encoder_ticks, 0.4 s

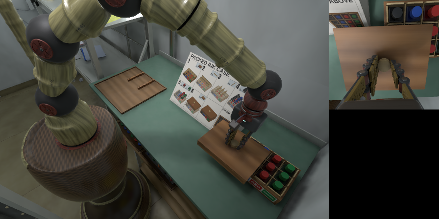R joints 27 24 26 78 0 52 -47, 609 -288 146, 0 0 -100, 34 -94 0, 28. Torso joints 258. Base. Camera 231 -543 715, 23 66 -72, 94 -35 -2
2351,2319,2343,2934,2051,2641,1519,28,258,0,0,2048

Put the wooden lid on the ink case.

2358,2339,2333,2911,2042,2655,1517,18,258,0,0,2048
